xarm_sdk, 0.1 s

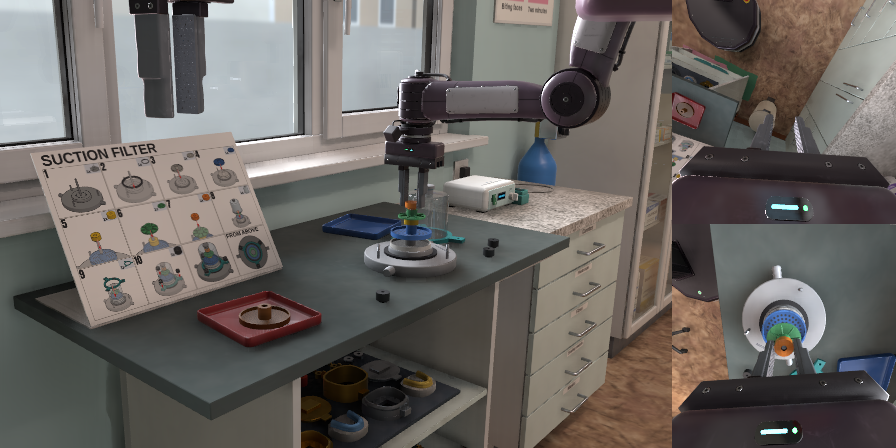R 443 -377 136, 0 0 -100, 99 -17 0, 26. L 401 496 397, 0 0 -100, 0 100 0, 30. Base. Camera 92 948 438, 35 -90 -25, -93 -37 1
right.set_servo_cartesian([442.7, -377.1, 135.8, 179.9, -0.3, 80.1])
right.set_gripper_position(203)
left.set_servo_cartesian([401.4, 496.5, 397.0, -180.0, -0.1, 179.9])
left.set_gripper_position(234)
base.move(0.0, 0.0, 0.0)

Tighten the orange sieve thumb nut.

right.set_servo_cartesian([441.4, -377.7, 135.4, 180.3, 0.2, 54.5])
right.set_gripper_position(123)
left.set_servo_cartesian([400.5, 496.2, 397.4, -180.0, -0.1, 179.9])
base.move(0.0, 0.1, 0.0)
